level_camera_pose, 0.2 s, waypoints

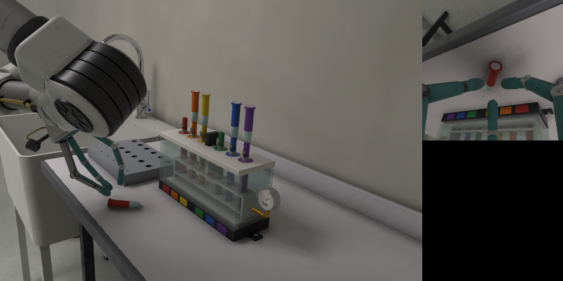R -210 357 740, 57 82 0, 26 -18 95, 28, tips 0 -21 200, 17 10 199, -18 10 199. Base. Camera 411, 2 30 95, 100 -5 0
R447589435557582500526482595028t500500500i500500500m500500500 B500500500

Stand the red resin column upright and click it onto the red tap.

R449590435566575500531473591028
